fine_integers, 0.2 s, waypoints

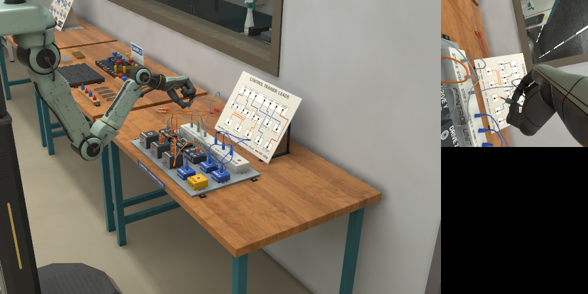R 682 24 231, 48 -46 -74, 84 47 26, 0, tips 23 43 129, 26 66 132, 8 54 76, -14 51 67. Base. Camera -350 -1844 1078, 48 76 -44, 85 -53 1
68224,2370,23134,13186,20237,-1713,0,2252,4289,12880,2566,6582,13158,815,5447,7565,-1350,5140,6746,0,0,0

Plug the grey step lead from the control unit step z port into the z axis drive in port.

67576,730,22744,11591,20234,-2555,3,2452,5689,12080,2766,5182,12158,815,5451,7558,-1348,5144,6738,-8,0,0
